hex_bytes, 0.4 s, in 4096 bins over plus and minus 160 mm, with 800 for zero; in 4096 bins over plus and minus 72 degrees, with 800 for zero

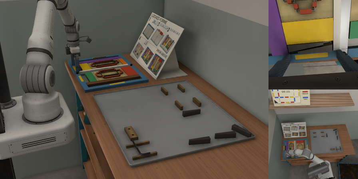R -336 659 1685, 0 100 -1, 36 -1 -93, 107. Base. Camera 692, 0 43 90, 100 1 0

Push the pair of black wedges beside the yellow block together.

88E7CC7F9800800800063800800800
